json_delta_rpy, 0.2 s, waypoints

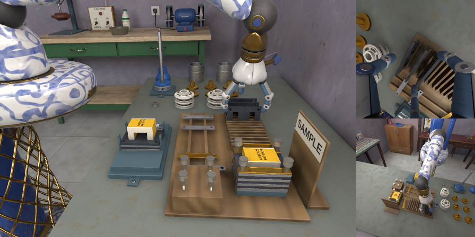R 674 71 69, 0 30 -96, 0 -96 -30, 101, tips 0 -54 147, 53 27 147, -54 28 147. Base. Camera 541 -579 355, -9 88 -47, 100 8 -3

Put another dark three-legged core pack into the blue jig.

{"arm": {"position": {"x": 0.2, "y": -0.9, "z": 0.0}, "grip": 0.59, "thumb": {"thumb_x": 0.0, "thumb_y": 1.7, "thumb_z": 0.0}, "index": {"index_x": -12.2, "index_y": -3.1, "index_z": 0.0}, "middle": {"middle_x": 12.5, "middle_y": -3.3, "middle_z": 0.0}}, "base": {"forward": -0.1, "left": -0.1, "turn_left": 0.0}}
